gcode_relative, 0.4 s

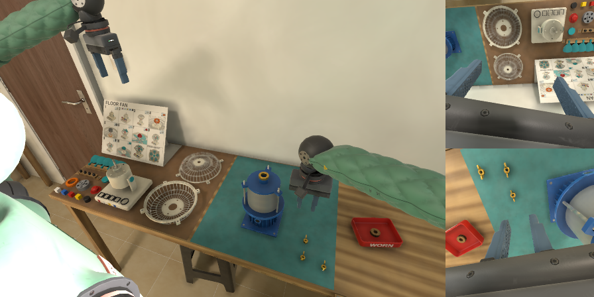R 643 -253 960, 0 0 -100, -21 98 0, 30. L 517 349 1334, 0 0 -100, 8 100 0, 110. Base. Camera 107 -364 1571, 64 49 -59, 56 -82 -8

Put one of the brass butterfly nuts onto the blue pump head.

T1 G91 G1 X-1.9 Y-16.4 Z-84.5
T2 G91 G1 X-0.4 Y0.1 Z0.2
